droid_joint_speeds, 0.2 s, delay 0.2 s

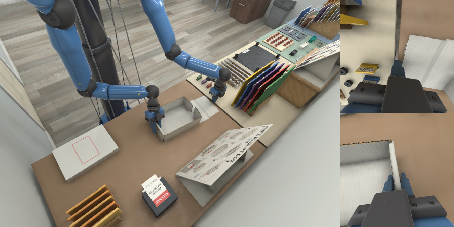R joints -38 -8 101 -31 -86 56, 414 -99 33, 42 -33 -85, -35 -92 18, 23. L joints 12 22 69 -2 -90 -33, 558 321 26, 1 3 -100, -36 -93 -3, 0. Torso joints 720. Base. Camera 735 -501 914, -30 50 -81, 80 60 7

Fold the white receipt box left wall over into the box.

[0.00, 0.00, 0.00, 0.00, 0.00, 0.00, 0.78, 0.00, 0.01, -0.01, 0.00, 0.00, 0.00, 1.00, 0.000, 0.000, 0.000, 0.00]
